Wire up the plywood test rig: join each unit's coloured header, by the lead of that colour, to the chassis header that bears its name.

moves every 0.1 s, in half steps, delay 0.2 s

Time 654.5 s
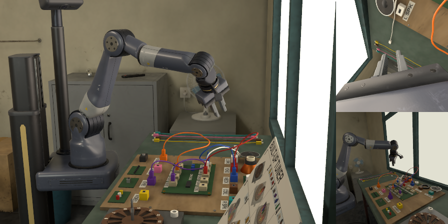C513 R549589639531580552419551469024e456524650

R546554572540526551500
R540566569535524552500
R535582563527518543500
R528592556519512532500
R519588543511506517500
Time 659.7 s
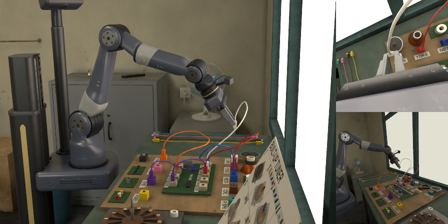C513 R558600628558582495483506402015e451520659

R499556501
R500530500
R497514500
hold
hold
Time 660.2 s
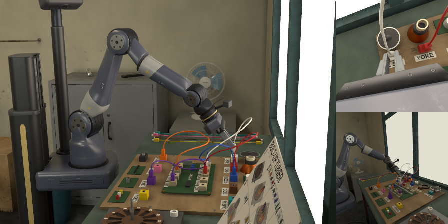C513 R558619628558581491486499401015e459524658

R500498500
hold
hold
R499504501501500499500
R500508503
R499508501
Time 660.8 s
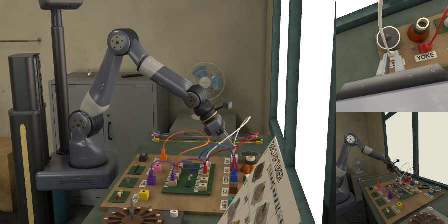C513 R558620628558581491486499401015e459524657

R500508500
R500508500
R500510500
R499516501
R497522500
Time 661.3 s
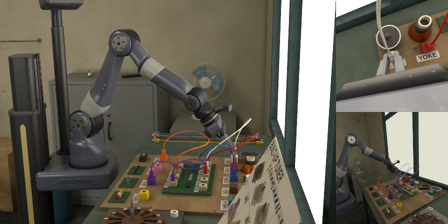C513 R558622628559580491486500401015e460524657

R499530501
R499536501
R499536501
R500526500
R497516500
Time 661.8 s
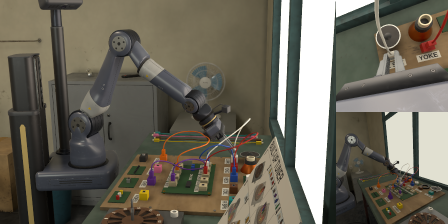C513 R558624628561579491485500401015e461525657

R497508500
R497500500
R497494500
hold
hold
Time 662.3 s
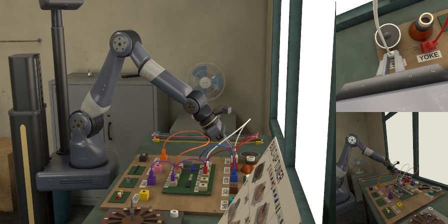C513 R558624628560580491485500401015e461525657

R497494500
hold
hold
R497494500500500500510
R497494500500500500509
hold
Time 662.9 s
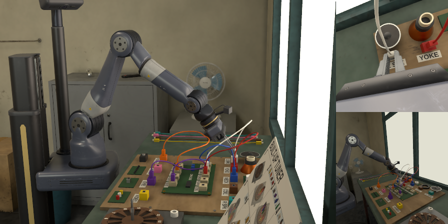C513 R559624628559581491486500401015e461525657

hold
R496498501
R491490503
R480470502
R463440505
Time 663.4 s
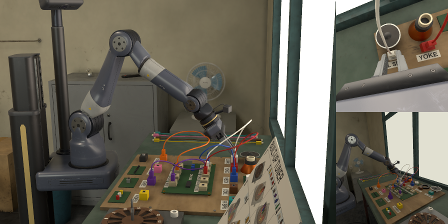C513 R558623628559581491486500401024e460525657

R452412507
R452394507501500504500
R463392507501500510500
R476406515502500517500
R478428532505500526500
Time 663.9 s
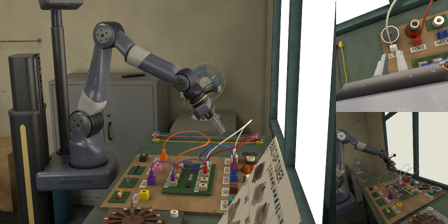C513 R548602630557582492485500401024e445517662

R463450560505498537500
R448468585506498547500
R438482600508500553500
R432494608510500557500
R430504610508500558500
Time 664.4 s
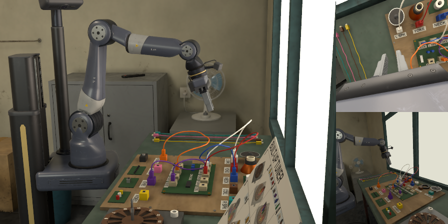C513 R537586645528596496486500401024e439515667

R432510608507500557500
R432514608510500554500
R432522605511500553500
R432532603511500550500
R432544600511500550500
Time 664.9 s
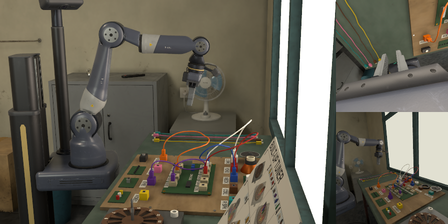C513 R519588675477597503485500401024e447517672

R432560591511500553500
R437576582510500551500
R443590568509500541500
R450596552506500530500
R459594536504500519500
